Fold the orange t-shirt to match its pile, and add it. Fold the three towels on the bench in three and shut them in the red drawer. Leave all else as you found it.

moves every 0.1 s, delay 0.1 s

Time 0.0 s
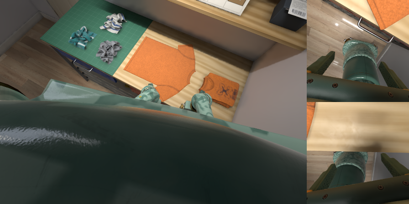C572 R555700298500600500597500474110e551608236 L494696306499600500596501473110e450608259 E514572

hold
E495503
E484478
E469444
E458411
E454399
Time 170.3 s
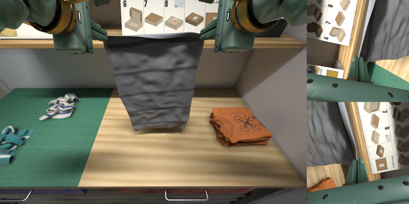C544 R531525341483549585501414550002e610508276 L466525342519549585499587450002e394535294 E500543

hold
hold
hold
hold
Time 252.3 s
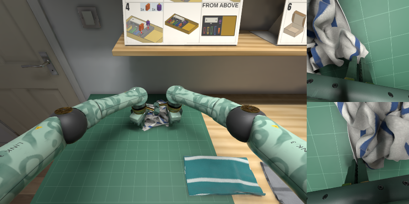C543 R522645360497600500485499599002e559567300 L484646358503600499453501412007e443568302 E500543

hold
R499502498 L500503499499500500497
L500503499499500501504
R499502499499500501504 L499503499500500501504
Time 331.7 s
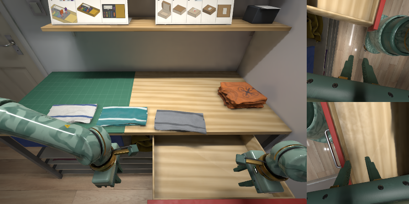C544 R577632291487598512501488599036e635551238 L469625290513599500499500400023e395543294 E500543

R495493538496500499500e489513532
R494494538496500499500
R493494540496500498500
R492495542496500498500
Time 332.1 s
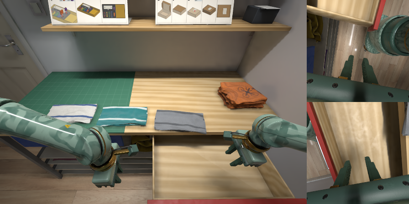C544 R575630307489599506501494600036e631556251 L469625290513599500499500400023e395543294 E500543

R492497539497500499500
R493497533498500499500
R495498526499500499500
R496499518499501500500
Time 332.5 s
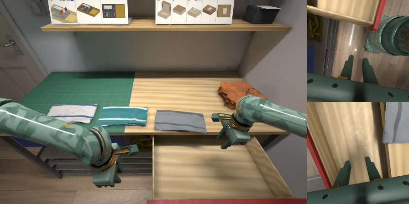C544 R572628323491600501501499600036e623561265 L469625290513599500499500400023e395543294 E500543

R498499509
hold
hold
hold
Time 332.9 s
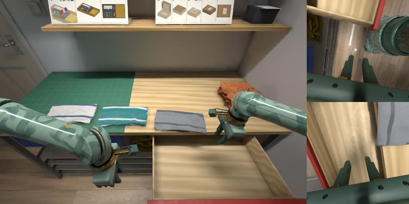C544 R571628327490600500501500600036e620561269 L469625290513599500499500400023e395543294 E500543

hold
hold
B500496500
B500485500
B500472500
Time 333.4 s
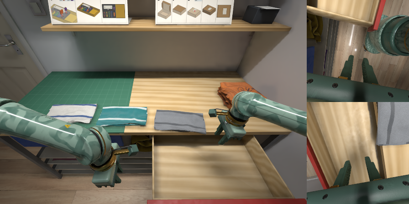C544 R572628326491600500501500600036e620561269 L469625290513599500499500400023e395543294 E500543

B500462501
B500459501
B500463501
B500474501
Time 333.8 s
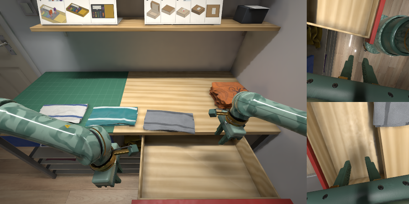C544 R571628327490600500501500600036e618561269 L468625290513599500499500400023e392543294 E500543

B500486500
hold
hold
hold
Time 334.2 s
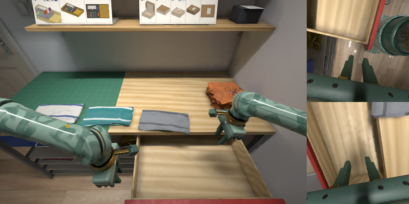C544 R571628327490600500501500600036e620561269 L469625290513599500499500400023e395543294 E500543

hold
R499500501500503500524 L502500504500497500538
R495501503499507500500 L502501510499494500500
R493502506499512500500 L503503517499490500500
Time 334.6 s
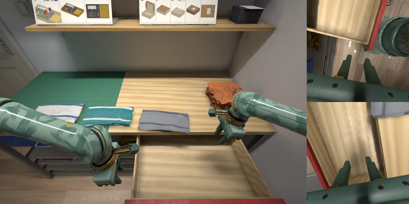C543 R571628327490600500505500600054e620562269 L469625291513599500501500400047e395543294 E500543

R492502508499515500500 L504504521499487501500
R491502508498516500500 L505503523498486501500
R491502507498516500500 L506503523498486500500
R491502508499517500500 L506503523499485500500
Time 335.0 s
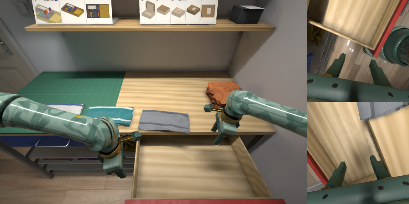C544 R567629330490600500526503596060e617563273 L471627300512599500520497402061e398543296 E500543

R491502508499517500500 L505504523499485500500
R490503508499516500500 L505503523499486500500
R490503507498516500500 L505503523498486500500
R491502507498516501500 L505503523498486501500
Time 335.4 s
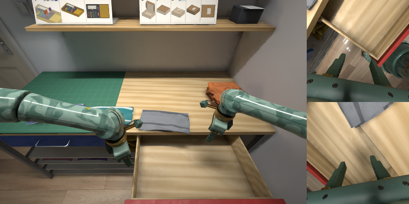C544 R563631334490600500552505585060e613564278 L474629312512599500543494410061e402544299 E500543

R491502507499516501500 L505504523499486501500
R491502508499516500500 L505504523499486500500
R491502508499516500500 L505503522499486500500
R491502508498517500500 L505503523499485500500
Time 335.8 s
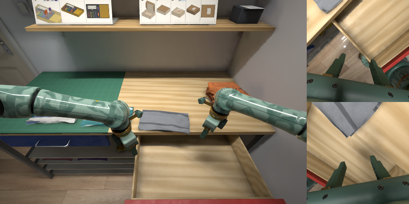C544 R559632337490599500568507573060e610564280 L476630320512599499559493420061e406545300 E500543

R491502508498516500500 L505503523499486500500
R491502508499516500500 L505503523499486501500
R491503507499516500500 L505503523499486501500
R491503507499517500500 L506504523499486500500
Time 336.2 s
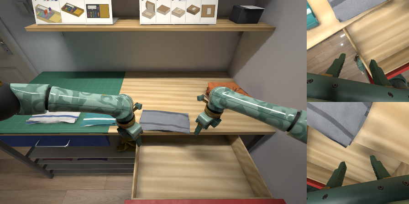C544 R556633341490599500584508554060e606565283 L478632330511599499575492434061e412546302 E500543

R491502508499516500500 L505504523498486500500
R491502508499516500500 L505503523499485500500
R490502508498516500500 L505503523499485500500
R491502508498516500500 L505503523499486501500
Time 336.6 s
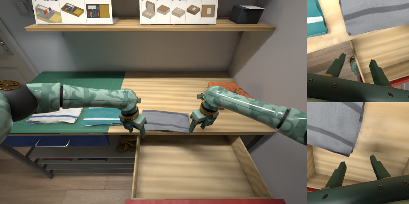C544 R552635344490599501595509531060e602565286 L480634340511599499587490452061e418549304 E500543

R491502508499516500500 L505503523499486501500
R491502507499517500500 L506503523499486500500
R491502507499516500500 L505503522499486500500
R492502507499514501500 L504503521499487500500
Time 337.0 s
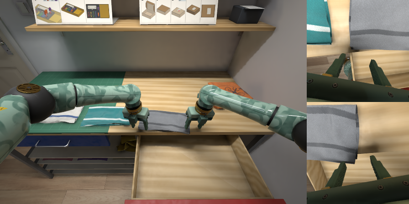C544 R548636348490599501599510507060e597566290 L483635350511599498595489472061e427552305 E500543

R493502506499512501500 L504502518499489500500
R494501504499510500500 L504502513500492501500
R497500502500507500500 L503501509500495501500
R498500501500503500500 L501500505500497500500
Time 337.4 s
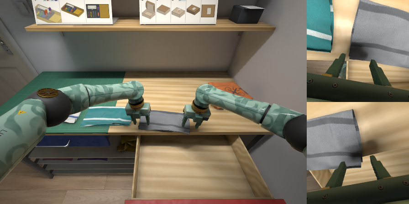C544 R545636350490599501599511490060e593566292 L484636357510599498599490486061e435555305 E500543

hold
hold
hold
R500502499 L500502500
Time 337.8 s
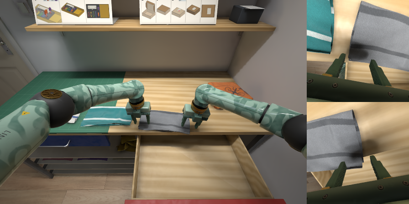C544 R545637351489599501599511488060e592566292 L485636358510599498599489488061e437556305 E500543

R498506500 L500506500
R496510500 L500511499501500500500
R495512500 L500513499
R496512499 L500512500
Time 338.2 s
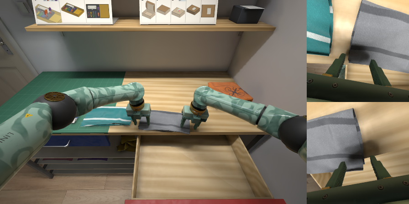C544 R544640351489599501599511488060e591568292 L484640358510599499599490488061e438558305 E500543

R496511500 L500511500
R497508500 L500508500
R498506500 L500506499
hold
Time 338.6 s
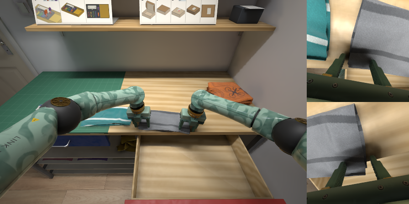C544 R542645351489599501599511488060e588570292 L484645358510599499599490488061e441562304 E500543

hold
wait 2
R500500499 L500500500
R500501499 L501501500
R500503500 L501502500
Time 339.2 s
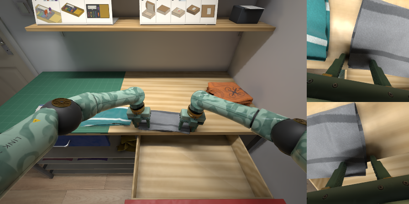C543 R542645351489599501599511488060e588571292 L484645358510599499599490488061e441562304 E500543

R499503500
R499503500
R499503500500500500500
L501503500
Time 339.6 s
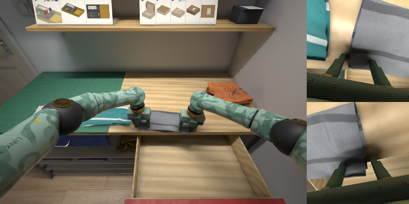C543 R542646351490600501599510488060e587571293 L484645358510600499599490488061e441562304 E500543

hold
R500502500
hold
hold
R497502500500500502496 L503502499500500497496
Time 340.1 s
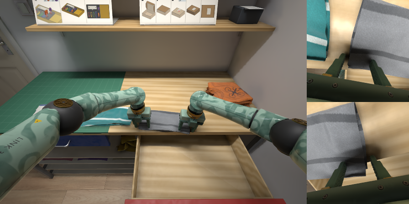C543 R542646351490600501599510488060e587571293 L484645358509600499599491488061e442562304 E500543

R492502501501500506500 L509502499500500493500
R486502502501500510496 L514502498499501490496
R483502502501500511500 L517502498498501489500
R486502502501500509496 L515502498498500491496
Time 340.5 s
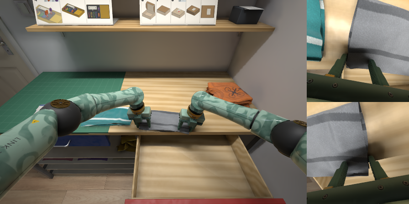C543 R540645352483599502598517488053e588572293 L487645358517598499598483488054e440563304 E500543

R491501502 L511502499
R494501501501499504496 L506502499500501496496
hold
R499501501500500502496 L502502500500500498496
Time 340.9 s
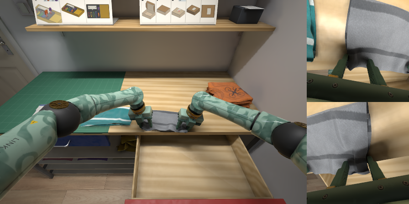C543 R537645352477597503597523488046e588573291 L490644357523597498597477488047e439563303 E500543

hold
R500501500500500501496 L500501500500500499496
hold
R500500500501500500496 L500501500500501500496
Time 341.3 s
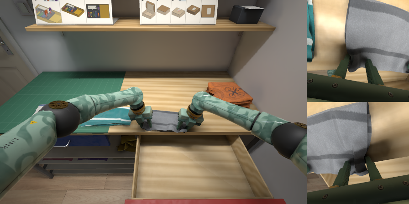C543 R537645351476597503596524488038e588573291 L490644357524597498596476489039e439564303 E500543

hold
R500500500500500500496 L500500500500500500496
hold
R500500500500500500496 L500500500500500499496
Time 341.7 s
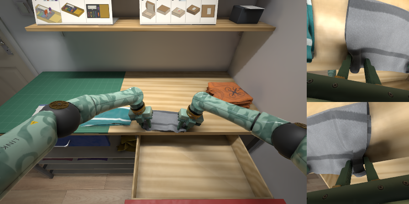C544 R537645351476597503596524488030e588573291 L490644357523597498597477488031e439564303 E500543

hold
R500499499500500500496 L499499500500500500496
hold
R500500500500500500496 L500499500500500500496
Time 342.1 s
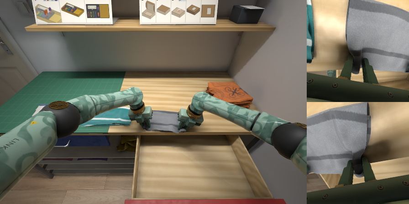C544 R537645351476597503596524488022e588573291 L490644357524597497596476488023e439564303 E500543

R500500500
R500500499500500500496 L500500499500500500496
hold
R501500499500500500496 L500500499500500500496
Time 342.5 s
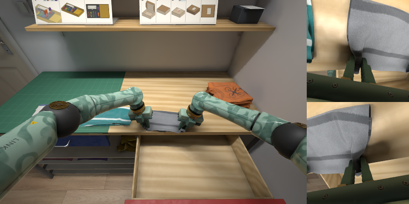C544 R537645351476597503596524488015e588573291 L490644357524597497596476488015e439564303 E500543

hold
R500500500500499500497 L500500500500500500497
hold
R500500500500500500497 L499499500501500500497
